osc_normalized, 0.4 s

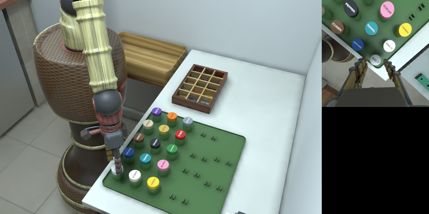R 377 -413 829, 0 0 -100, 66 -75 0, 55. Camera 763 -1011 1702, -26 70 -66, 94 35 0

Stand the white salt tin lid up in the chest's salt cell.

[0.004, 0.005, -0.142, 0.000, 0.000, 0.000, 0.44]
